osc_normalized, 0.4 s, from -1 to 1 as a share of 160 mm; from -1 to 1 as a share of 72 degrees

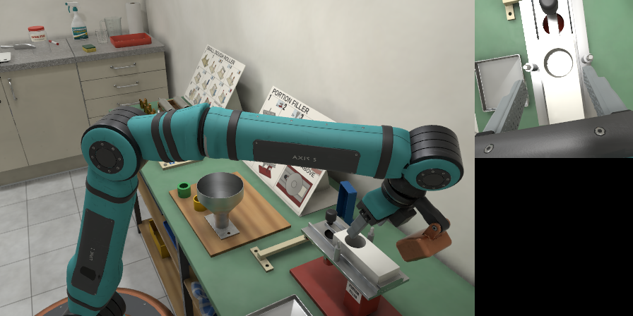R 722 -133 239, -19 37 -91, 89 45 0, 66. Camera 431 -729 755, 4 86 -50, 100 -5 -1

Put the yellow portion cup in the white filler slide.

[-0.454, 0.499, 0.047, -0.008, -0.008, 0.377, -0.05]
